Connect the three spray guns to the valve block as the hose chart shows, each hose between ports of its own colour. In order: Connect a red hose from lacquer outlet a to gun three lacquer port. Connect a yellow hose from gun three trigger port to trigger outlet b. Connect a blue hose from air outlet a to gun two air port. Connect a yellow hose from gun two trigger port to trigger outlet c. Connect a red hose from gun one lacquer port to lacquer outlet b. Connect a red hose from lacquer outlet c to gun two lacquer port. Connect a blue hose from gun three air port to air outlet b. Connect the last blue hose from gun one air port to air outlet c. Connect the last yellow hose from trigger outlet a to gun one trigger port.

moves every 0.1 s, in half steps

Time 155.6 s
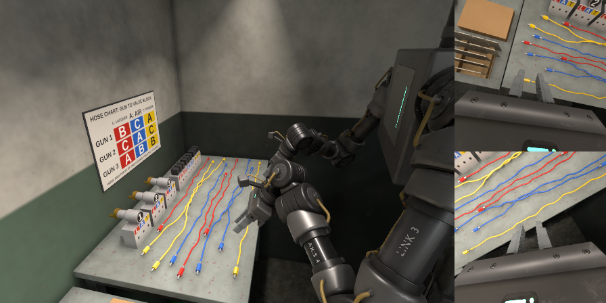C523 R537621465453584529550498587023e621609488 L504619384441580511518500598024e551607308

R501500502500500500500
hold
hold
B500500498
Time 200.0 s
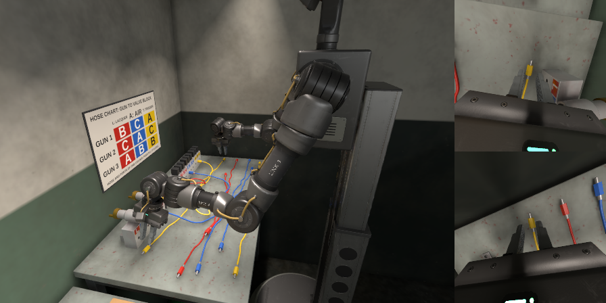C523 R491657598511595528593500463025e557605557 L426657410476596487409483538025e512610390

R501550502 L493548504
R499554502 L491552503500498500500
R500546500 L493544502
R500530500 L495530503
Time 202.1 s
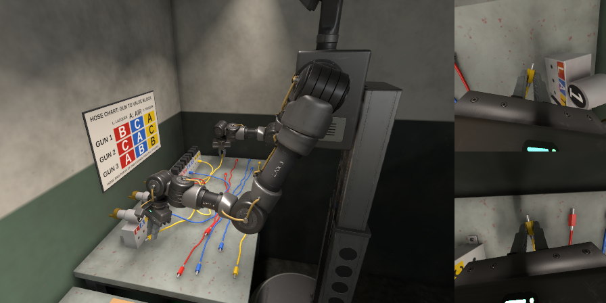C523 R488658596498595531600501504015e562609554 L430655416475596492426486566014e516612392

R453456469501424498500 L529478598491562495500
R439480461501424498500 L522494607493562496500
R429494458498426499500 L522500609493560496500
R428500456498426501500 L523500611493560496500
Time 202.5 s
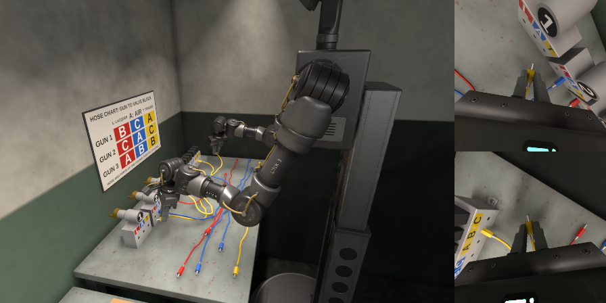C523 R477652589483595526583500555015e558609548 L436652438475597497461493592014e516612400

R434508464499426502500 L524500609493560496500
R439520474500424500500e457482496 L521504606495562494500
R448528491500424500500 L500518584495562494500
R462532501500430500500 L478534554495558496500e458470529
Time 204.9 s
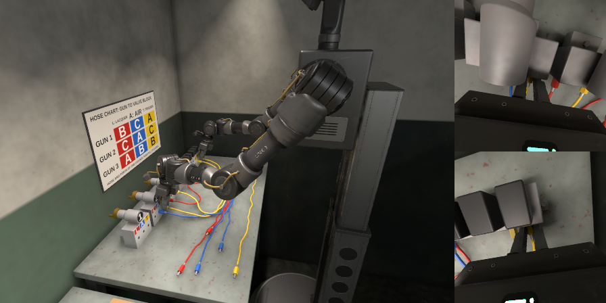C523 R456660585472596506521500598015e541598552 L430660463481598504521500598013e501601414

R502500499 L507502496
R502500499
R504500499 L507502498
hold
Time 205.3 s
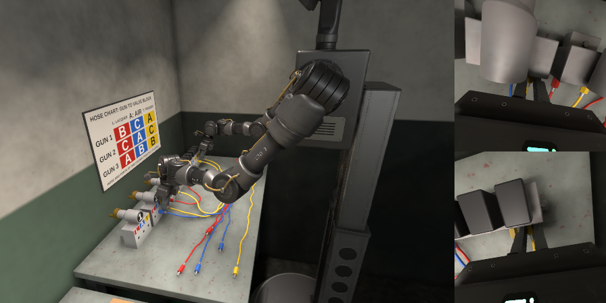C523 R456660585470595506521500598015e542600552 L430660463479598505521500598013e502602413

hold
R500500500500500500510 L505502497499500498511
R496500499 L502502499
hold
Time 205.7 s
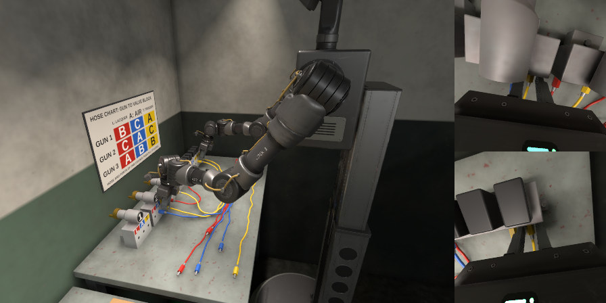C523 R456660585470595506521500598025e542599552 L430660462480598504521500598024e502602413

L498498501
hold
hold
R500498500
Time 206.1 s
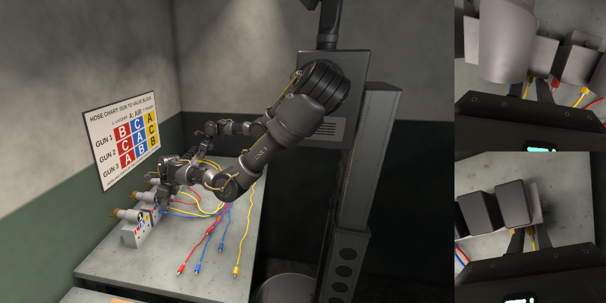C523 R456660585470595506521500598025e542599552 L430660463480598504521500598024e502601414

hold
hold
hold
R502488499500506500500 L505480497500494500500
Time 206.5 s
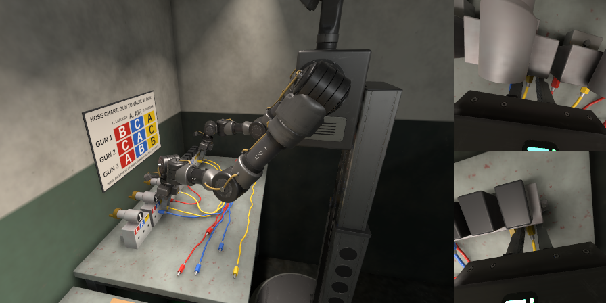C523 R456660585470595507521500598025e542599552 L430660463480598504521500598024e502601414

R509474497500514500500 L513462491498486501500
R520462487500530500500 L527458460494468505500
R532458476500544500500 L537468425492450506500
R547470454500552500500 L542484396491442508500
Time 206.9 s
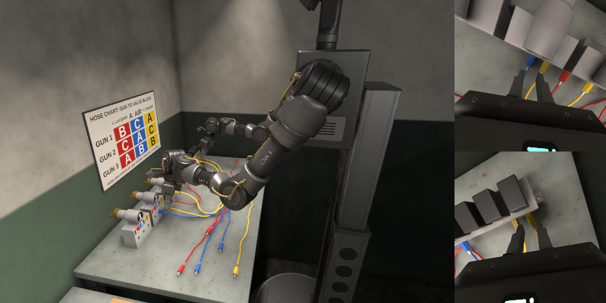C523 R461652582472595513544500590025e546604547 L435652453477597495495504600024e507606410

R559486434500554500500 L542496381491438508500
R566500426500556500500 L543504375491438508500
R565504428500554500500 L545504378494440507500
R567510428501554498500 L547508378496440507500
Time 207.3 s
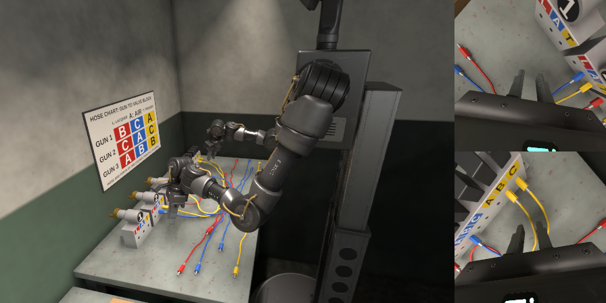C523 R474652567479595523575500566025e559612541 L444652428477595481453507588024e516612392

R568510433501554498500 L548508381498440508500
R568512433500554500500 L548510381500440506500
R566512432500556500500 L548510381503440505500
R557510442498554499500 L545510390503440505500
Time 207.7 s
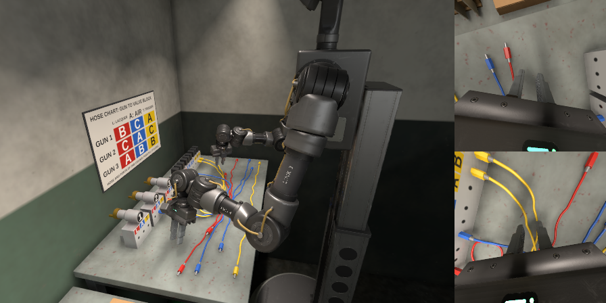C523 R487654553489595530594500533025e569614546 L454654403483595473420503560024e526614376

R547508454498554499500 L540508401503442503500e544504457
R534506469501544498500 L527506429503452503500e532504476
R520506481501532498500 L518504455504464501500
R509504490500516500500 L508502479500480500500
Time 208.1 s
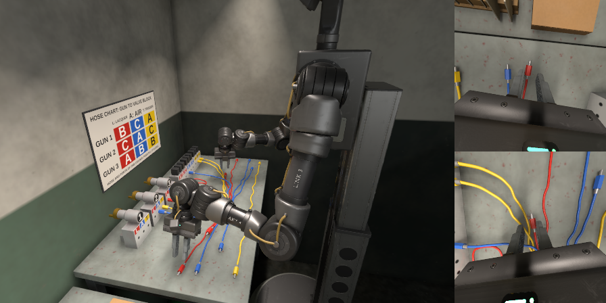C523 R493655548497595531600500507025e569613548 L459655390489595471406500535024e533615370

R505502497498506499500 L504502493
R502500501
hold
R499500502500500500475 L500502500
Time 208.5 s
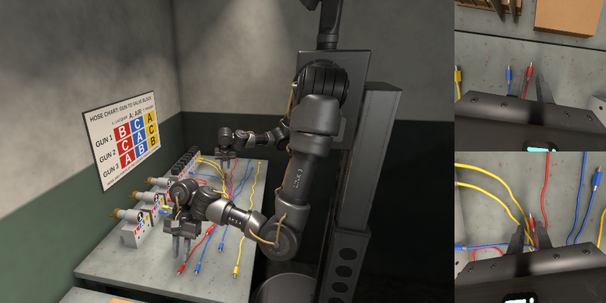C523 R494655547499595531600500504025e569613548 L460655389490595471405500532024e533615369

R500502515 L500514500
R499504531 L498530501
R498510548 L499548502
R498518556 L500554500
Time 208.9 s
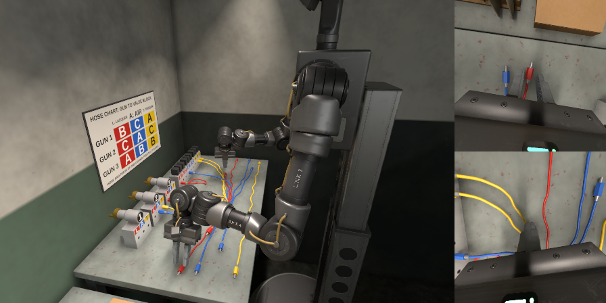C523 R494657554499595530600500504000e570613548 L460663389491595470405501532024e533615370

R500536542 L500546500
R500552521 L500532500502500501476
R501552504 L500516500
R500538500502500501524
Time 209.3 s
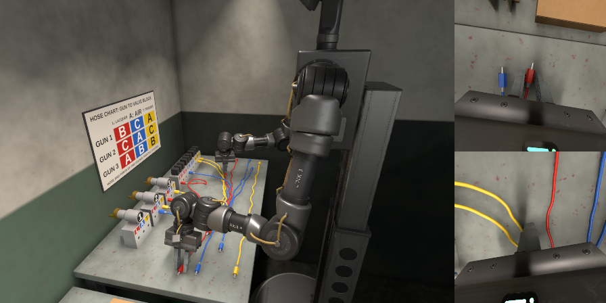C523 R494666559499595531600500504000e571614547 L460668389490595471405500531016e534616371

R500518500
L500504500
R498500499
hold
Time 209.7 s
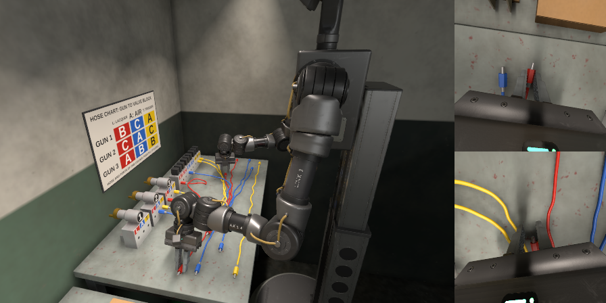C523 R494668559499595531600500504024e572614547 L460668389490595471405500532015e534616370

hold
hold
R499500489
R500500479
R500500473
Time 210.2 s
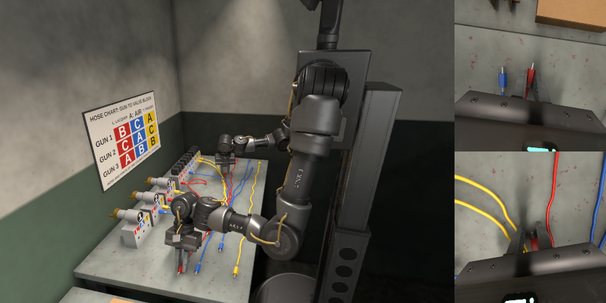C523 R494668556499595531600500504024e571614546 L460668389490595471405500532015e534616370

R502500473
R502502471
R500502471
R500502471
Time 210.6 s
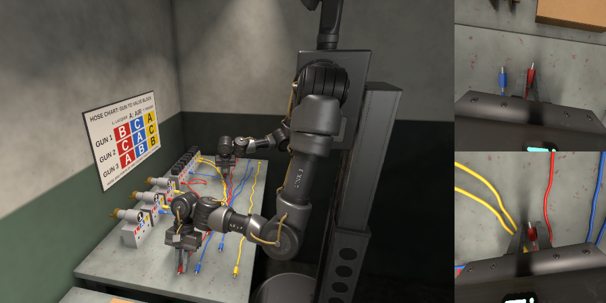C523 R494668550498595531600500504024e571614546 L460668389490595471405500532015e534616370

R500502471
R500502479 L500504500500500500500
R497502489498500499476
hold
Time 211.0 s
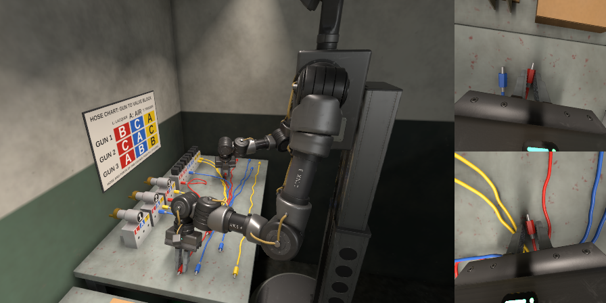C523 R494668547499595531600500504024e570614545 L460668389490595471405500532015e534615370

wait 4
R500502500
hold
hold
R497484497500492500500 L497488503500508500500
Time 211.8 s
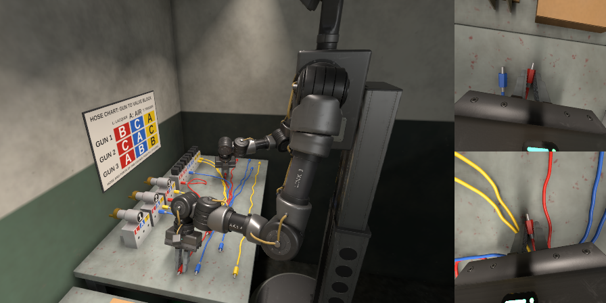C523 R494668547499595531600500504015e570614545 L460668389490595471405500531015e534616370

R492462491500480500500 L496470507500522500500
R482432484500460500500 L490442512500544500500
R470418474500444500500 L484428520500562500500
R442436458500434500500 L462436537500572500500
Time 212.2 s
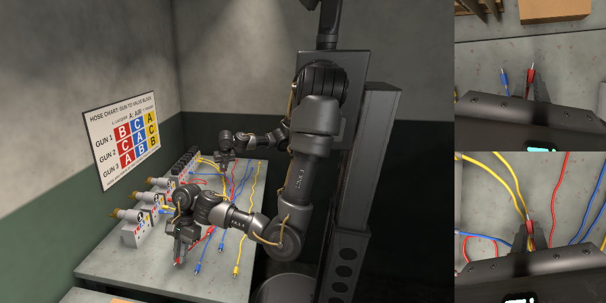C523 R490656544491595529596500529015e570614546 L458658392483595475418500557015e536616371

R413470441500432500500 L438458553500576500500
R393492431500432500500 L418480565500576500500
R390500430500432500500 L411496567500576500500
R394500429500432500500 L411502567500576500500
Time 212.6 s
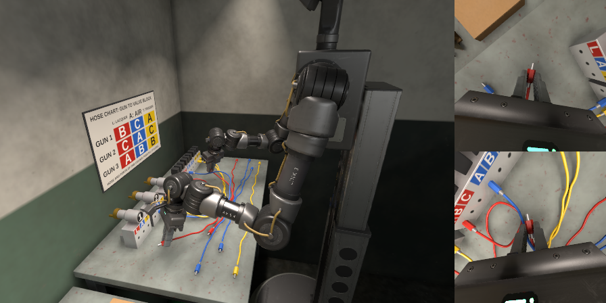C523 R471652531479595522571499571015e558613536 L443653404473595487459500591015e529616383

R399502432499432502500 L417506563500576500500
R406516451499432502500 L427520549500576500500
R419534472499436502500 L439536530502572501500
R443538489499456502500 L458538515502550501500
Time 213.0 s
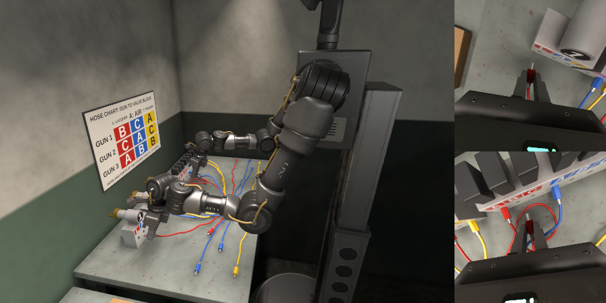C523 R452655520471595510530499595015e544608526 L428656414470595503511500599015e517613394

R467532499499480502500e473482507 L477530506501524502500
R488518505 L492514500499506502500
R499506504
R503500503498500499500 L502498501500500500500
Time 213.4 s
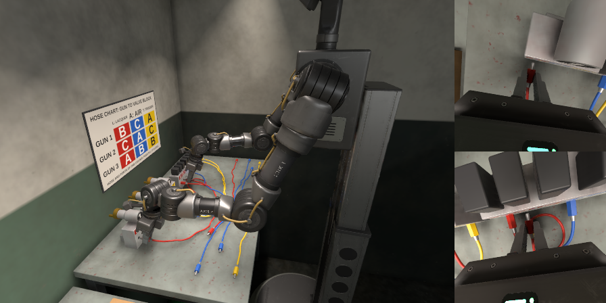C523 R447660520469595507521500598015e540605527 L424660415470595507521500598015e515612393

hold
hold
hold
R500500500
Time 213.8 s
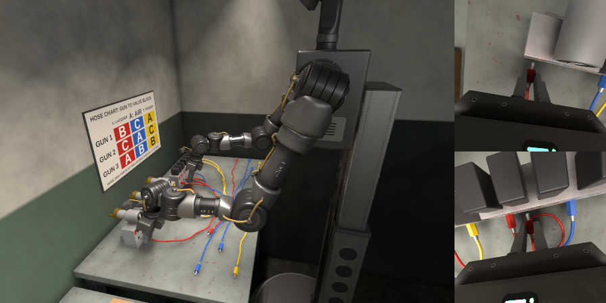C523 R447660520470595506521500598015e540605527 L424661415470595507521500598015e515612394

hold
hold
hold
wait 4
R496500501 L496498501
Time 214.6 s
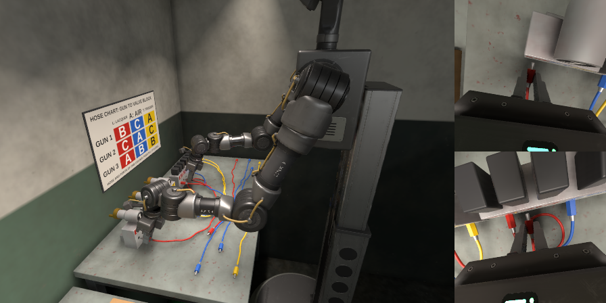C523 R447660520470595506521500598015e540605527 L425660415470595507521500598015e515612394

R489500503 L489498501
R482500503 L483498501
R480500504 L480500503
R477498506 L478500504
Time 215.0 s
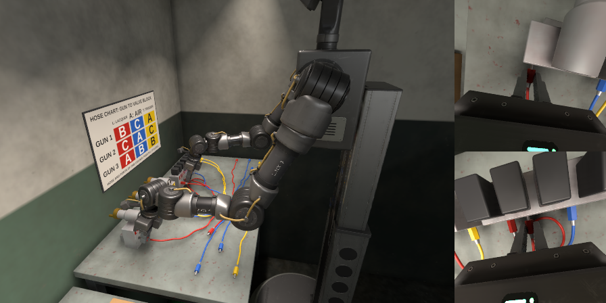C523 R445660521470595506521500598015e537603527 L422660416471595507521500598015e512610394

R473500507 L474500505
R469500507 L469500505
R464500508 L467500507
R469500507 L467500505
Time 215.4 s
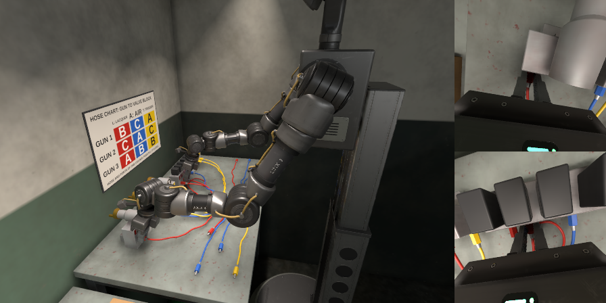C523 R443660521472596506521500598015e533600527 L420660416472596506521500598015e508608394

R473500507 L476500503
R482500503 L485500502
R493498502 L496500499
R500498500 L501500498
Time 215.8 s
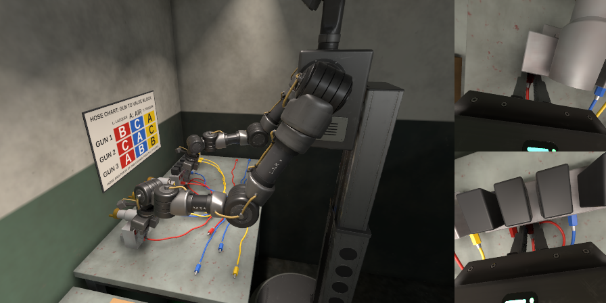C523 R443660521471596506521500598015e535601527 L420660416471596507521500598015e509609394

R504498499 L505500497
R504498499 L505500497
hold
hold
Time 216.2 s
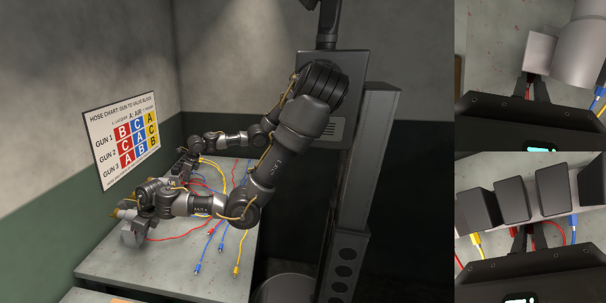C523 R443660521470595506521500598015e536602527 L420660416470595507521500598015e510610394

R500498500502500501510 L503500497500500500510
R496498501 L501500498
hold
hold
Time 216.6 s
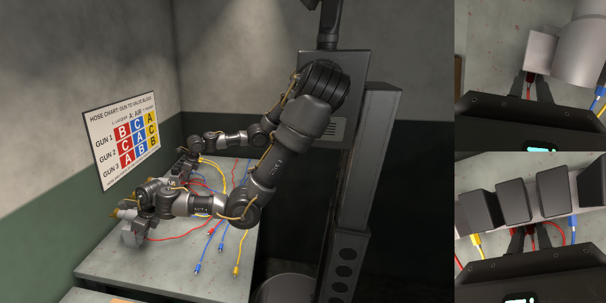C523 R442660521470595507521500598025e535602527 L420660416470595507521500598025e510609394

hold
L499498502
hold
hold
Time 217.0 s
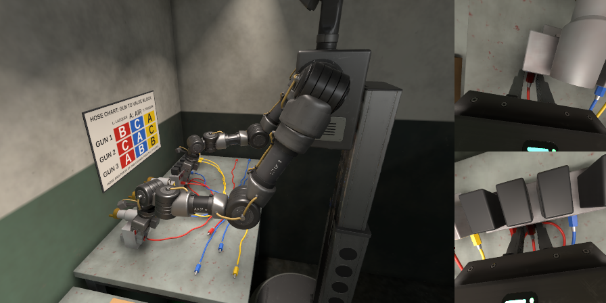C523 R442660521470595507521500598025e535602527 L420660416470595507521500598025e510609394

hold
R508478500500506500500 L504490499501494498500
R517458505500514500500 L509476498502486499500
R542458533500532500500 L522464502507470498500
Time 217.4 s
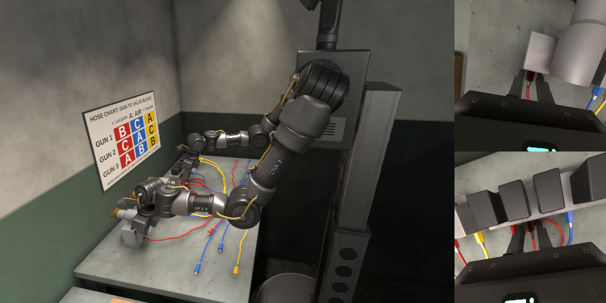C523 R444656522470595508526500597025e537603527 L420658416471595506517499599025e511610395

R568470566500546500500 L538460507509454497500
R586486590500554500500 L559470518510446495500
R591496602500558500500 L576484525508444494500
R592502605500558500500 L586498528508444494500
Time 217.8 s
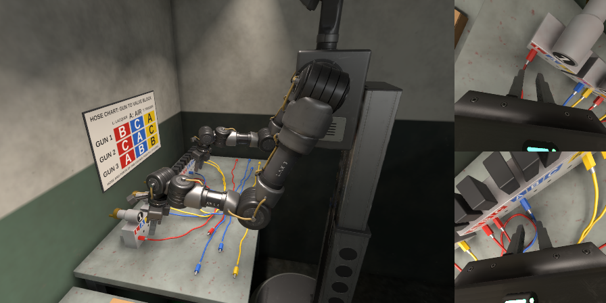C523 R459652538474595518558500581025e550610534 L432652419472596503481492598025e520614397

R592504605500558500500 L588502526508444494500
R593504603501558498500 L588506526506444493500
R593504603501558498500 L590506529504446493500
R593506603500556500500 L588508526502446494500e531508467
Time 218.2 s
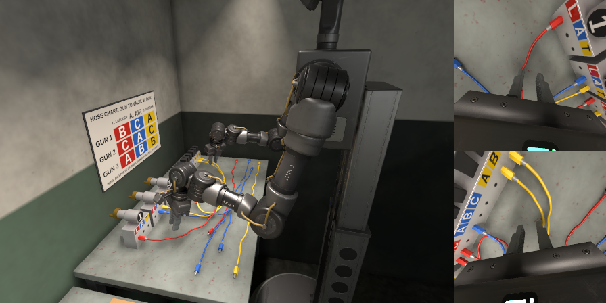C523 R478652559484595526586500552025e564613543 L450652424476597496444489582025e530617391

R594510603500556500500 L588508526502446494500e524506469
R597510602501558498500 L586510526501444496500e514502469
R594508597501558498500 L583510523499446496500
R587506593501556498500 L571508519497446495500
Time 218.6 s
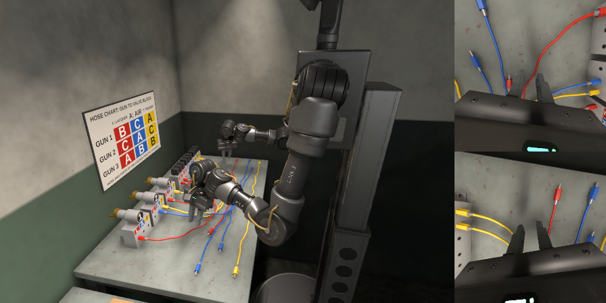C523 R498654580495595530599501513025e576613551 L468654430482598488417491555025e533618384

R579508584501554498500 L556506517497446497500
R560506566500546500500 L540504512499454498500
R539504543502534501500 L525504507499468498500
R519500520 L513502504500484500500
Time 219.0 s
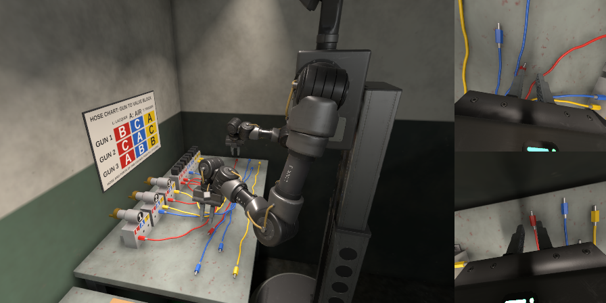C523 R511655593505595530598501481025e581613555 L477655432488598482404493525025e532617383

R507500506501506498500 L504502499500494500500
L501500498
hold
R500502500 L498500499500502500475
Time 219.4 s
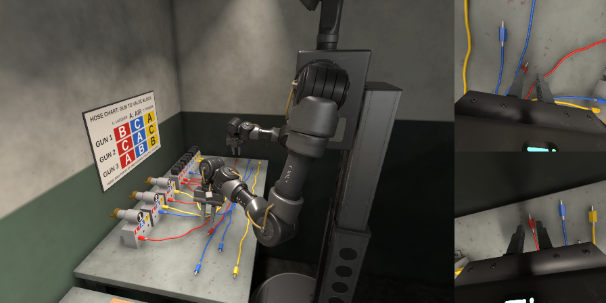C523 R512655594507595530598500478025e581612555 L478655432489598482403493523025e532617383

R500516500 L497502489498510501500
R499532498500498500500 L497506474496520501500
R499546498 L496514457496524501500
R499552498502498501500 L493522452496524501500
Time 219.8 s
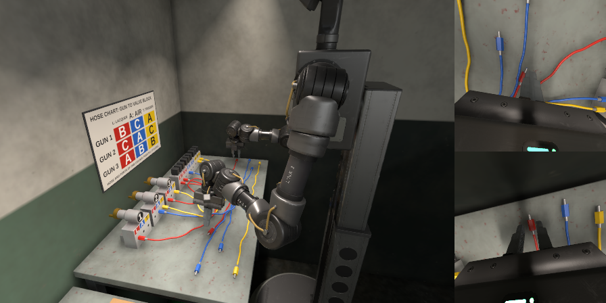C523 R511661594507595530598500479025e581613554 L477657428486597481406493534000e534617379

R499546498 L491538466495524503500
R501530498500498500475 L495550488495524503500
R499516502 L498548499498516501500
L499534502500506500524
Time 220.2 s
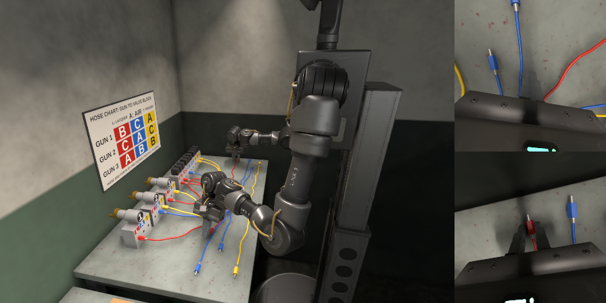C523 R511668594507595530598500480015e580614552 L476665423482596480412493548000e536617375

L499518502
hold
hold
hold
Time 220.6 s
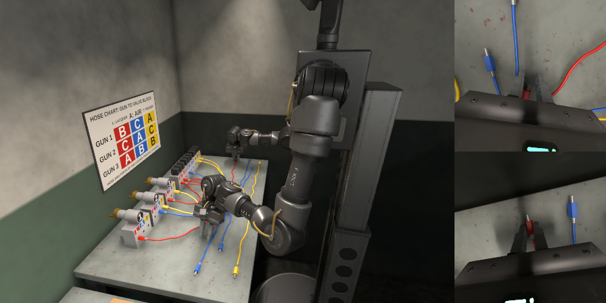C523 R511668594506595530598500480015e580614551 L476668424482596481413493548024e536617375

L500500500
hold
L505500510
L509500519
L513500525
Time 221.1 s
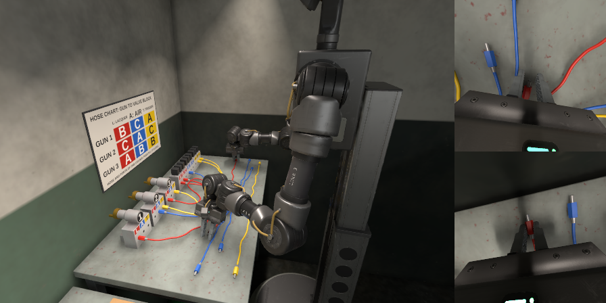C523 R511668594506595530598500480015e580614551 L477668426482596481413493548024e536617375

L513500525
L513502527
L513502527
L513502527
